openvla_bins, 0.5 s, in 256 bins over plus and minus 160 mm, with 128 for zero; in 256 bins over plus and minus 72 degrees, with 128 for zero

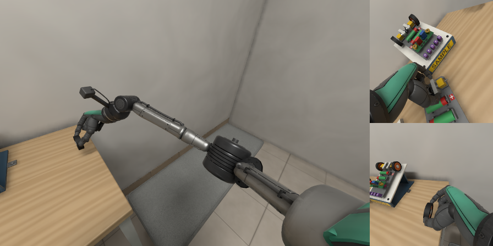R -364 51 454, -54 84 -2, -71 -45 55, 27, tips 14 17 124, 15 74 125, 6 46 62, -10 43 56, -22 41 51. L -608 260 206, -7 81 59, 37 57 -73, 33, tips 15 -15 124, 15 -81 125, 7 -44 67, -10 -42 58, -22 -42 53. Base. Head -20 26. Camera 1264, 6 -81 -58

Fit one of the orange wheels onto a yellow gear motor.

128 128 128 128 128 128 33 128 128 128 128 128 128 128 128 128 128 128 128 128 128 128 130 106 113 128 128 128 93 128 128 128 128 128 128 128 128 132 128 130 131 128 130 132 128 128 128 128 128
